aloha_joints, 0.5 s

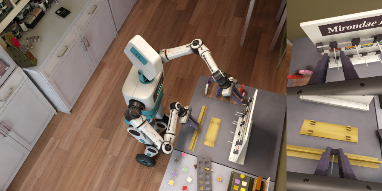R joints 54 22 -84 124 18 -103 89, 433 -46 80, 62 -1 -78, -2 -100 0, 21. L joints 112 19 -99 75 78 -71 57, 681 84 349, 64 -2 -77, -4 -100 -1, 33. Torso joints 383. Base. Camera 590 -928 1897, -29 47 -83, 93 35 -13
[1.961, 0.332, -1.725, 1.308, 1.354, -1.238, 0.998, 0.26, 0.950, 0.386, -1.472, 2.159, 0.318, -1.802, 1.557, 0.17, 0.383, 0.000, 0.000, 0.000]

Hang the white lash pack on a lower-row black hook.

[1.999, 0.604, -1.751, 1.775, 1.320, -1.294, 1.192, 0.35, 1.088, 0.418, -1.306, 2.132, 0.520, -1.818, 1.437, 0.12, 0.383, 0.000, 0.000, 0.000]
